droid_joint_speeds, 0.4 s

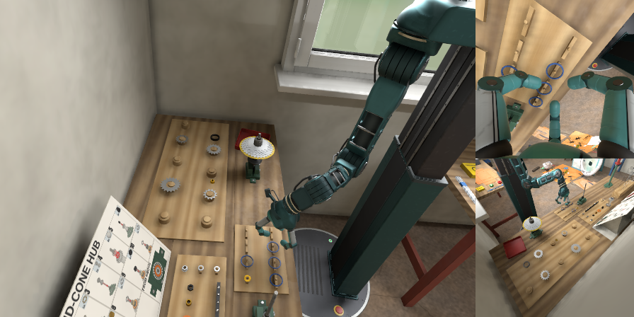R joints -56 4 105 -30 -82 -133, 326 270 85, 0 0 -100, -99 -12 0, 46, tips 0 -32 136, 27 15 136, -27 16 137. Torso joints 728. Base. Camera 468 869 914, 3 -75 -66, -99 -13 11

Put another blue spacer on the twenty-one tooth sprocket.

[0.01, -0.02, -0.20, -0.02, 0.20, 0.11, 0.68, 0.000, 0.000, 0.000, 0.000, 0.000, 0.000, 0.000, 0.000, 0.000, 0.000, 0.000, 0.000, 0.000]
